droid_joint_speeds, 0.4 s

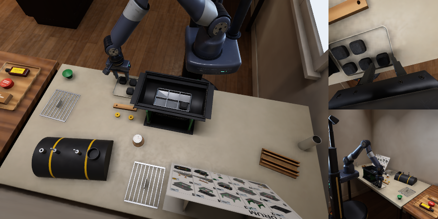R joints 74 55 85 0 40 -64, 193 -452 810, 0 1 -100, -17 -99 0, 49. Torso joints 521. Base. Camera 818 -218 1630, -47 0 -88, -3 100 1

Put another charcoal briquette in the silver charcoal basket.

[0.00, 0.09, -0.01, -0.01, -0.09, 0.02, 0.55, 0.000, 0.000, 0.000, 0.000]
